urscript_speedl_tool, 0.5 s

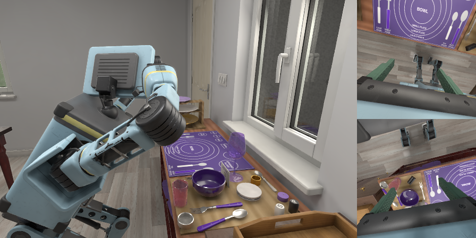R -82 253 754, 0 100 0, -14 0 99, 110. L -131 219 1059, 0 100 0, 14 0 -99, 110. Base. Camera 524, 0 29 96, 100 1 0

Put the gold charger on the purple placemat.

speedl(in_tool([0.000, 0.000, 0.000, 0.00, 0.00, 0.00]), a=5) # right
rq_move(0) # right
speedl(in_tool([0.000, 0.000, 0.000, 0.00, 0.00, 0.00]), a=5) # left
rq_move(0) # left
set_base([-0.028, 0.167, 0.042])
